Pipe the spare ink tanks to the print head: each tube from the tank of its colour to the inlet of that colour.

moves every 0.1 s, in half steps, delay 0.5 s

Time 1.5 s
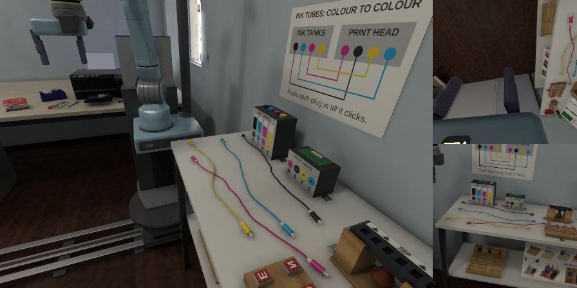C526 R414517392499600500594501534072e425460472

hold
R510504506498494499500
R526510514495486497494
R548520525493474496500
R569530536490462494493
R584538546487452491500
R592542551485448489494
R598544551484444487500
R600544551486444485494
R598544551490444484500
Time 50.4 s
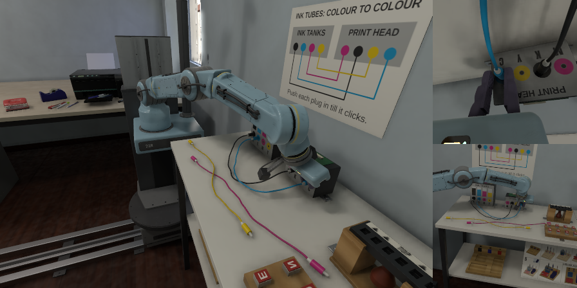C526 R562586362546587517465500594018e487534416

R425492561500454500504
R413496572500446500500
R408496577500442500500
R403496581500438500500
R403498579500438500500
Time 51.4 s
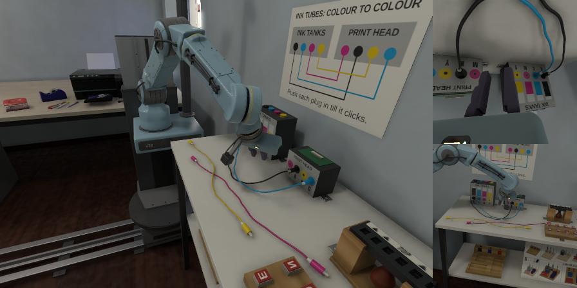C526 R525578386526587542414501551022e466498422

R408504575500438500500e420478496
R408504575500440502500e426482501
R413506572500444502500e432486501
R430514564500454500500e443498494
R449526550502468500500e455510485
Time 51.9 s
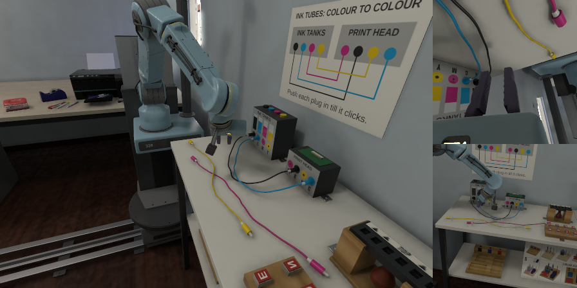C526 R500579408498587549400501495022e450487425

R468532535502484500500e469520477
R483530521500494500500e484518479
R494520510
hold
R500500500
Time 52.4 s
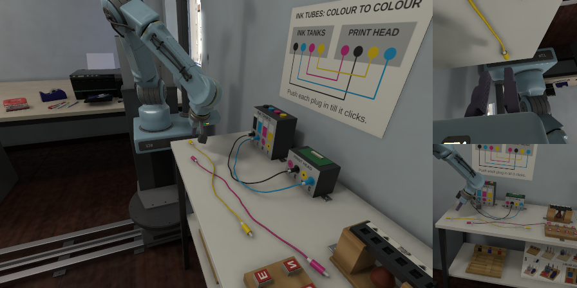C526 R479583426476587544413500451022e433485424

hold
R499502502
R496510509
R494522516500502500500
R491532521
R490534519
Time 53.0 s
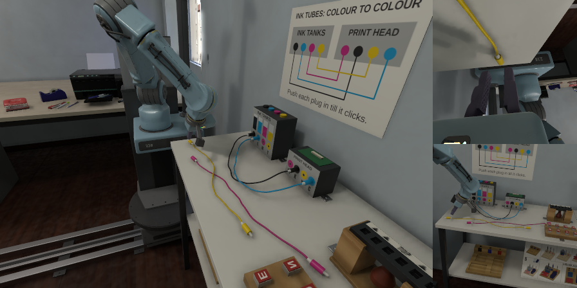C526 R476587429475587543414500449022e431488421

R491528515
R494518510
R497510505
hold
hold
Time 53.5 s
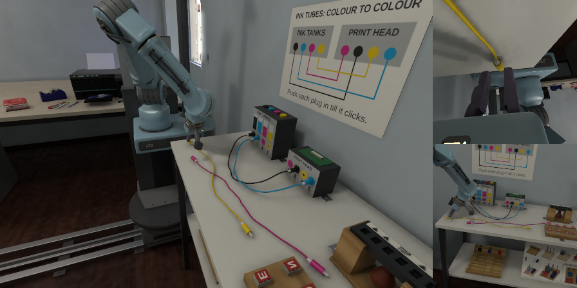C526 R474593433475587543414500449022e432490419

R500500500500500500478
hold
hold
hold
hold
hold
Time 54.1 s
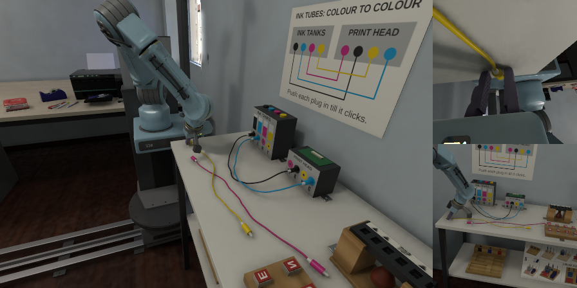C526 R474596434475587543414500449022e432491418

hold
hold
hold
hold
R500500502
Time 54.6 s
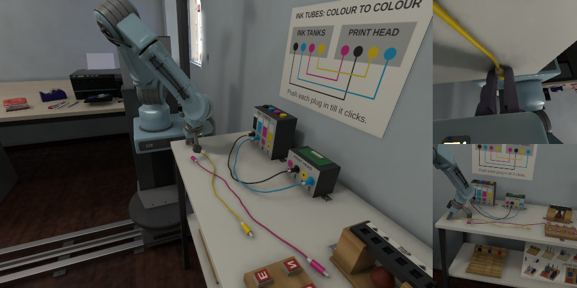C526 R474596434475587543414500449012e432491418

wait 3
R500484500
R502464500
R504444501500504500500
R508436500500510502500
R518450499500522502500
R529472501500534500500
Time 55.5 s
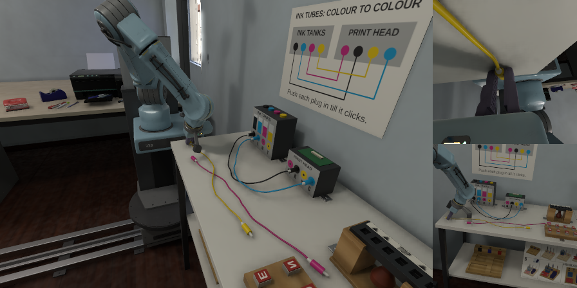C526 R474595434475587543414500449012e432490419

R539488500500546500500
R548494500500554500500
R554498501500560500500
R556498500500562500500
R560498499500564500500
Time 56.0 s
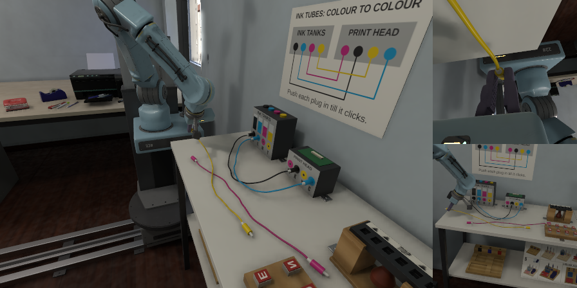C526 R478581435482587546407500464012e428483426

R560498499500562498500
R560498501500562498500
R562498501500564500500
R566498500498562500500
R568500501498562500500
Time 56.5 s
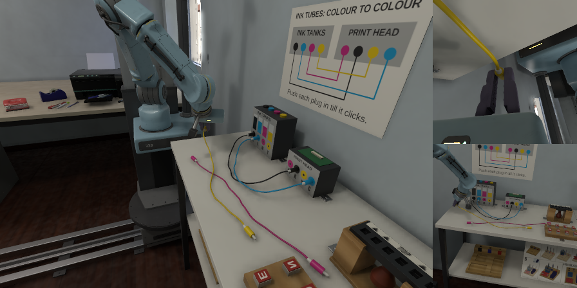C526 R493580435509587549402499519012e430482427

R568500501500560500500
R565500498500558500500
R562500484498550500500
R559500466498540500500
R555498440500524498500
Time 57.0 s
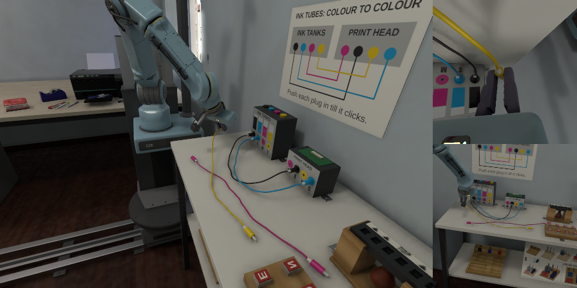C526 R510580435535587535430499571012e436478432

R549500417500512498500
R541502411
R537502420
R533510442
R528522464
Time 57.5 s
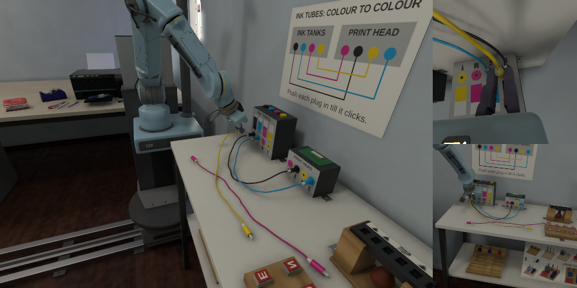C526 R527580428546587518464500593012e448478435

R521530486
R516528500
R509516504
R502506501
hold
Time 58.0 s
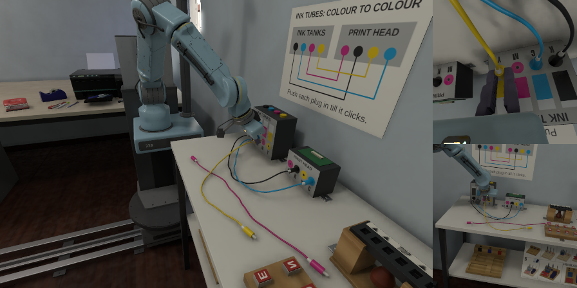C526 R537582409547587518465500594012e455487427

hold
R507500502
R514500505
R518500508499500502500
R518500508
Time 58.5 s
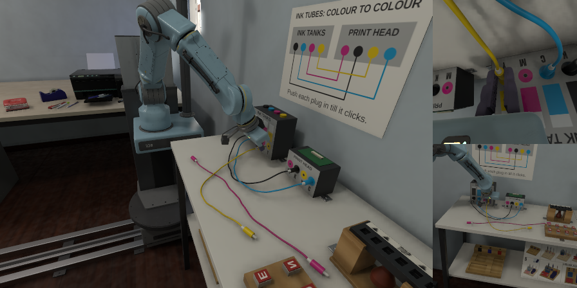C526 R539586409547587517465500594012e458490425

R520500507
R525502508
R525502508
hold
R509502502
R502502500e498500499
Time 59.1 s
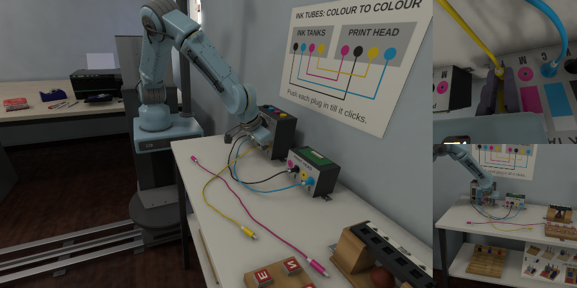C526 R543586411546587517466500594012e461490427

R500502500e498500500
Re500502500
hold
hold
R500502500500500500510
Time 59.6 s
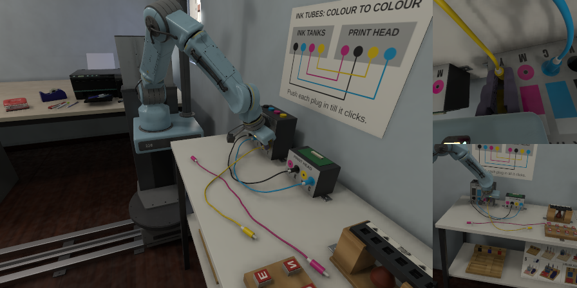C526 R544586411546587517466500594012e462490427

R500502500500500500506
hold
hold
hold
hold
R493486496
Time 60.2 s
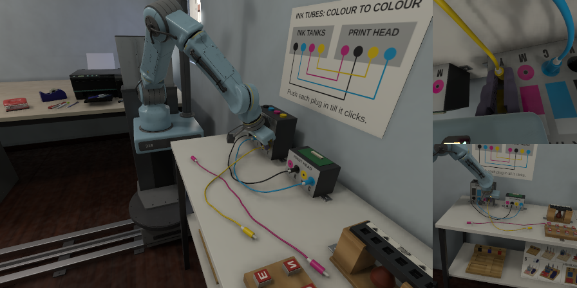C526 R544586411546587517466500594017e462490428

R483470492
R475464484500506500500
R474472470500512500500
R474484447502522500500
R472492425502534500505
R468496407500542500500
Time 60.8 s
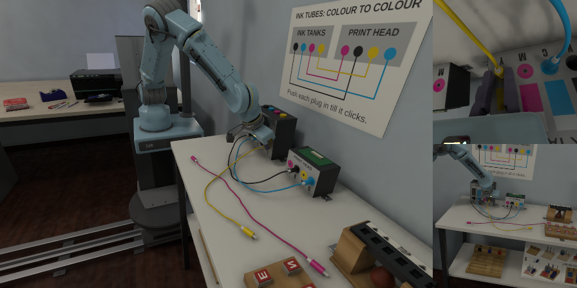C526 R542583410546587517466500594018e460489428

R463496396498544500500
R461498390500548500500
R463500390500548500500
R464502394500546500500
R462504392498548500500
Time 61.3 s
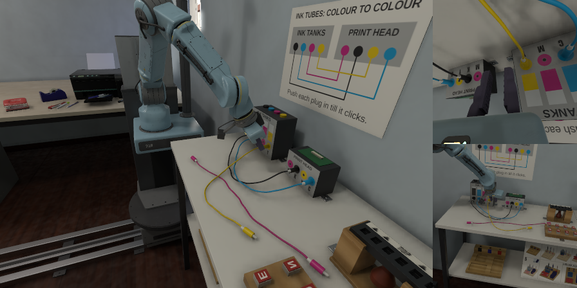C526 R535579394549587505490500600023e455486428

R462504392498548500500
R464504394500548500500
R467506397500546500500
R472508406498540500500
R483518426498530500500
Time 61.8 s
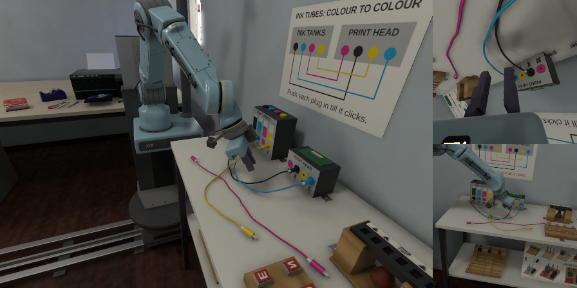C526 R524579364546587483534500594023e456490425

R494530444500520500500
R505534464500510500500
R510530481
R509518494
hold
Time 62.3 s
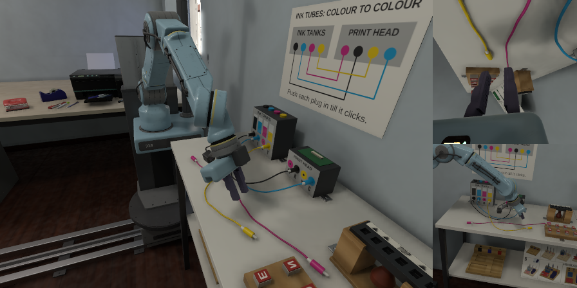C526 R516581338536587467568500574023e463500419

hold
hold
R502510493
R505520488
R511532485500500498500
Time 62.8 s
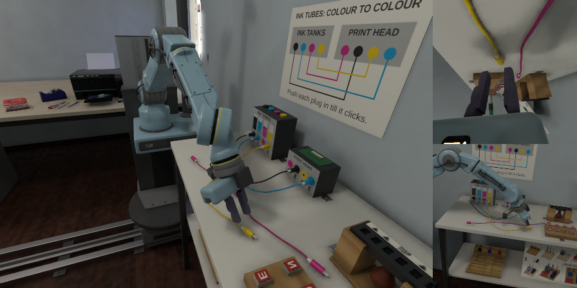C526 R518587332535587465571500571023e467507416

R513534486
R510528489
R508518492
Re513510501
hold
R500500502
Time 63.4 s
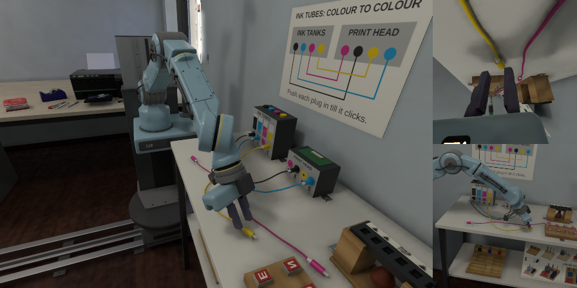C526 R520592330536587465571500571023e468513413

R500502500500500500477
R500500500
hold
hold
hold
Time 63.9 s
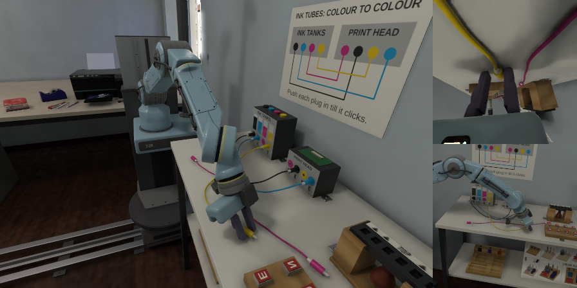C526 R521595328536586465571500571023e470516412

hold
hold
hold
R500484500
R500464500
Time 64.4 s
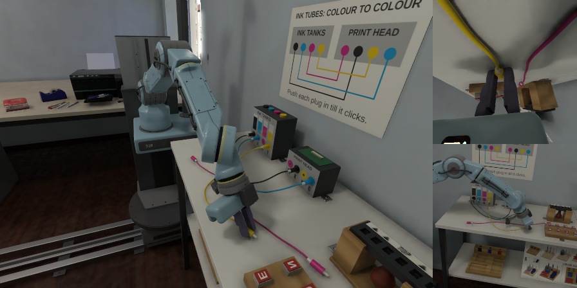C526 R521595328536587465571500571012e470516412

R503444505500496500500
R509438510500490500500
R518450520500480500500
R526470530500470500500
R539486546500456500500
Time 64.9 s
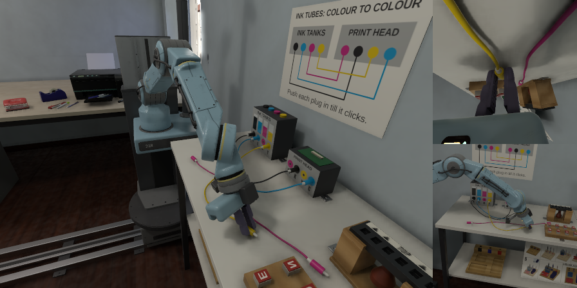C526 R521591328536586465571500571012e470514413

R546494558500446500500
R551496563500440500500
R554496567500438500500
R557498570500438500500
R562498571500440500500
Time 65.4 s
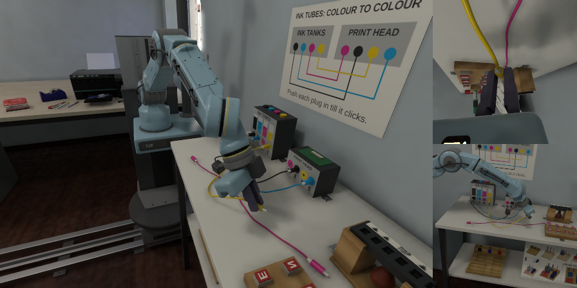C526 R527581336543587474552500586012e466508415

R559498569502444500500
R554500565502448500500
R544512549500462500500
R535522532500476498500
R525528518
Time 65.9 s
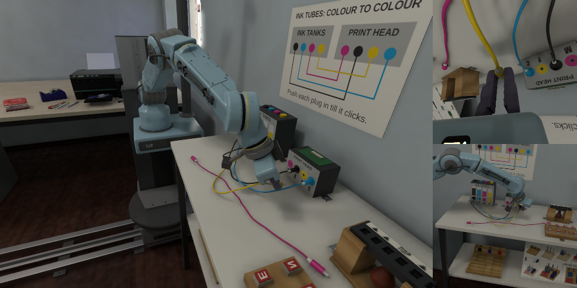C526 R542580355550587501496501600012e467511414

R517528508500498500500
R509518504
R504506499500500500500
hold
hold
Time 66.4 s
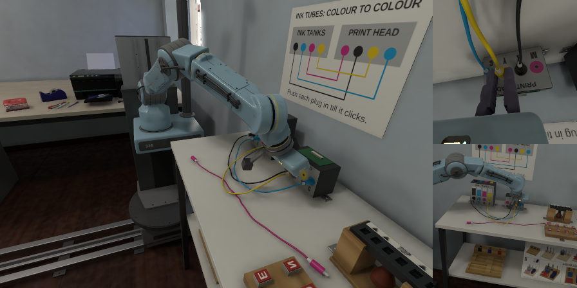C526 R553584366547587517466500594012e473517413

R507500504
R514500507
R518500508
R518500506
R520500505
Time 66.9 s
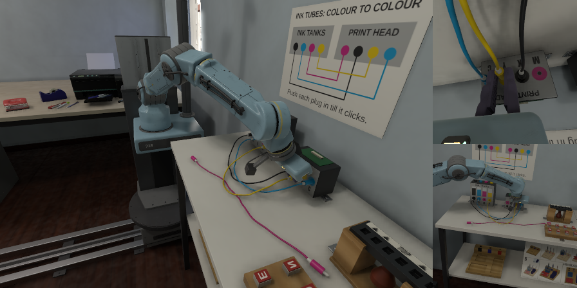C526 R554586367547587517466500594012e475519413

R522500507
R522500507
R520502507
R507502502
R500500498
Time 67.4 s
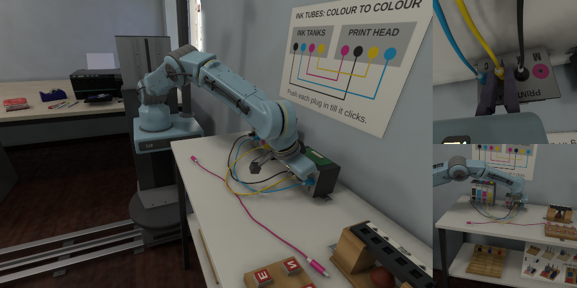C526 R558586368547587517466500594012e478521414

R498500499
hold
hold
R500500500500500500510
R498500500500500500506
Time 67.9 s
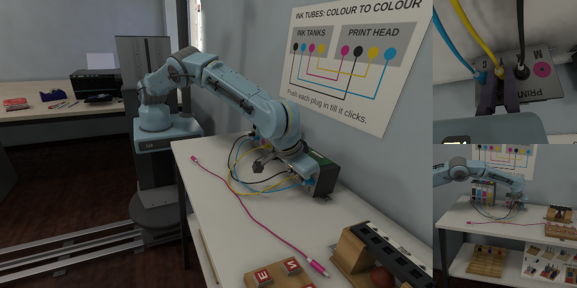C526 R559586369547587517466500594012e478521415

hold
R500500498
hold
hold
R491486498
